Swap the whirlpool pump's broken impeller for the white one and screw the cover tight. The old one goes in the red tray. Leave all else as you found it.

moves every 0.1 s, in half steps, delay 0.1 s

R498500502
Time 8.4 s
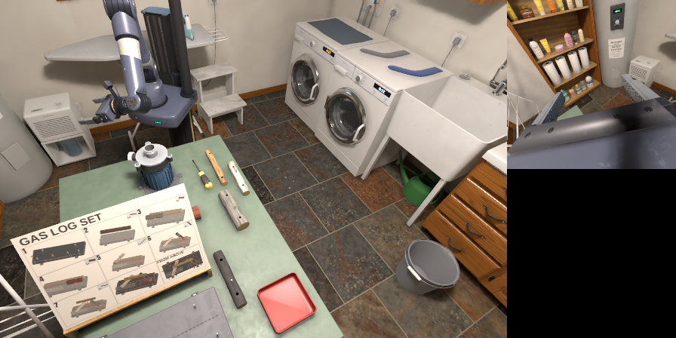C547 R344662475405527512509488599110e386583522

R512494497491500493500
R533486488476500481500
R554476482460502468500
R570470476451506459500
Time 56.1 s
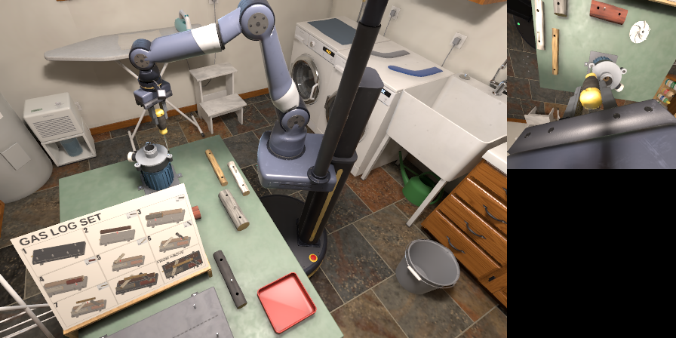C547 R425649448500600500432500427031e505566460

R500498502500620500500
R500498502500618500500
R502498500500618500500
R500498502500620500500
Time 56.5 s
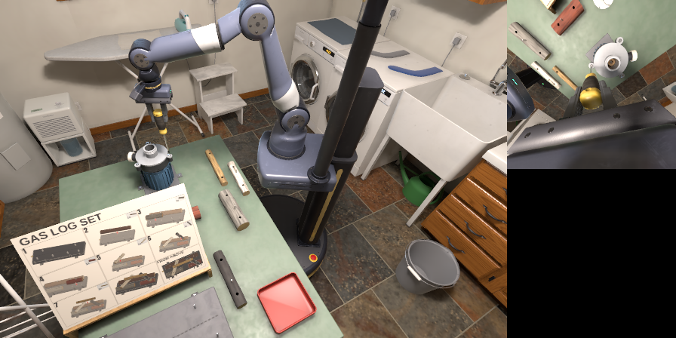C547 R425649448500600500400500507031e504566460

R500500502500612500500
R502508502500568500500
R502516502500518500500
R502512502500456502500
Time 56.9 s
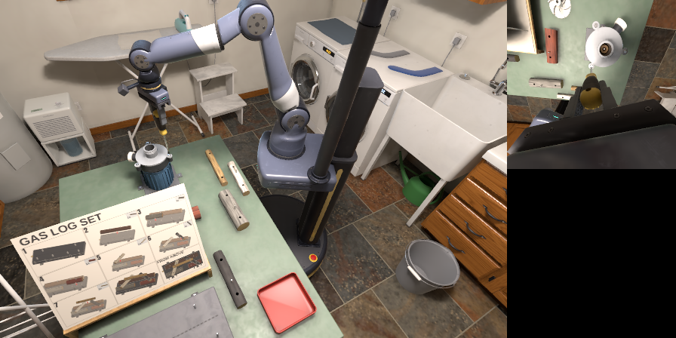C547 R425651448500600500424500565031e504566460

R504504502500408500500
R504502500500384500500
R502502502500380500500
R502502502500382500500
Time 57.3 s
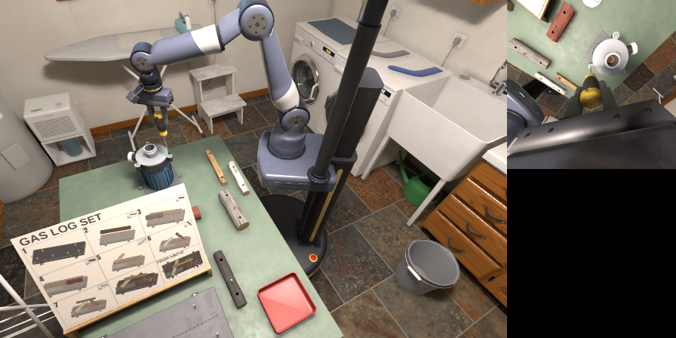C547 R425652448500600500400500503031e504566460

R504502502500382500500
R504502502502380500500
R502502502502382500500
R502502504502380500500
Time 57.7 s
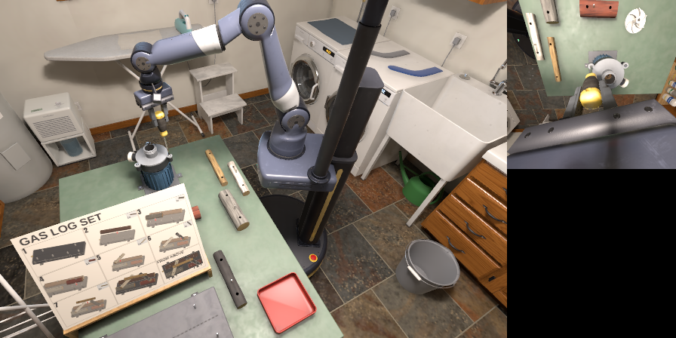C547 R425652448499600500434500425031e504566460

R502502504500380500500
R502502504502382500500
R502502504502380500500
R500502504502380500500
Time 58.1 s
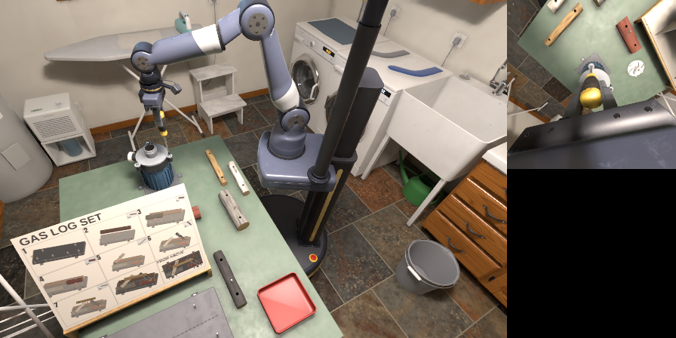C547 R425652448500600500516500401031e504566460

R500502504502380500500
R500502504502382502500
R502502504502382502500
R500502504502382502500
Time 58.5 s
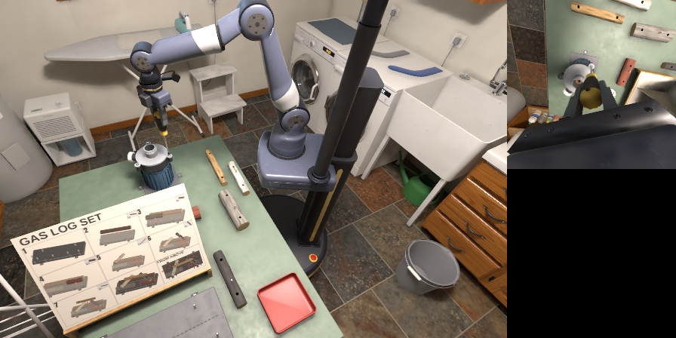C547 R425652448500600499587500451031e504566460

R500502502502380502500
R500502502502382502500
R500502502500380502500
R500502502500380502500
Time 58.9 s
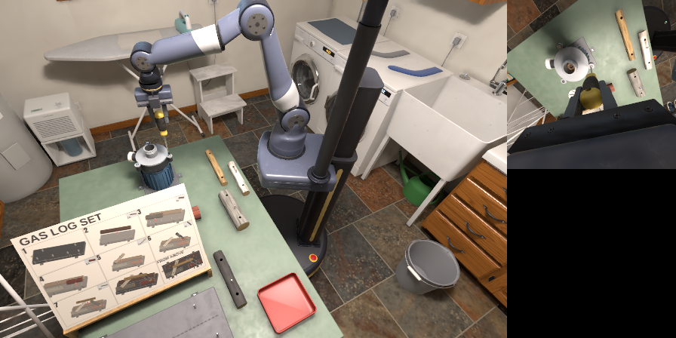C547 R425651448500600500593500536031e504566460

R500502502500388502500
R500502502500430502500
hold
hold
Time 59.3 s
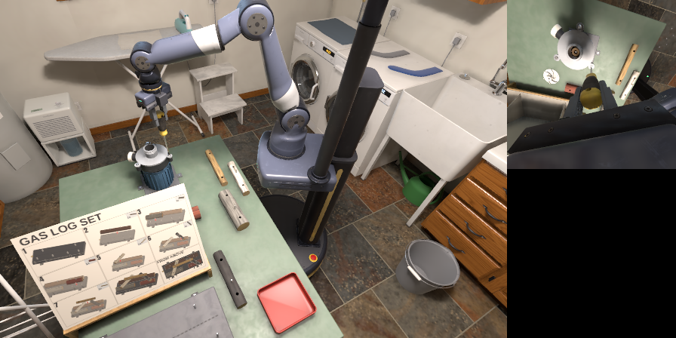C547 R425651448500600500553500585031e504566460

hold
R500492500500496500500
R500484500500500500500
R502484502500544500500
R502492502500594500500
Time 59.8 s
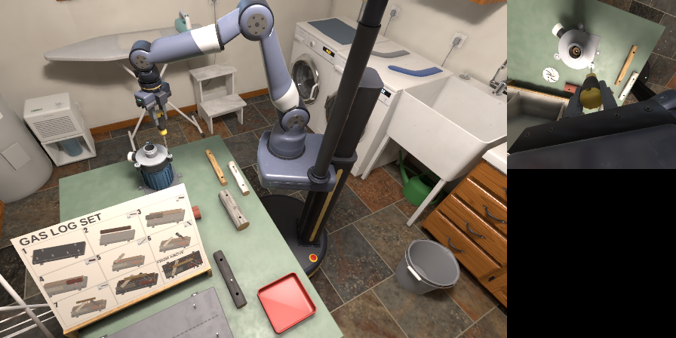C547 R425650448500600500552500586031e504566460

R502496502500616500500
R502498502500618500500
R502498502500620500500
R502500502500620498500
